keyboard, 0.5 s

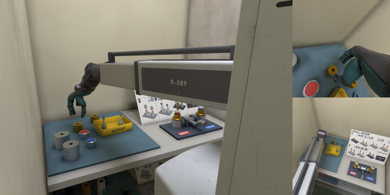R -309 335 869, 0 100 0, -86 0 50, 47, tips 15 16 122, 23 79 123, 6 78 123, -8 32 78, -18 32 70. Base. Camera 433, 1 28 96, 100 -2 0

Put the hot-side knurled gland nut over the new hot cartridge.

> a3 f4 s1 x1
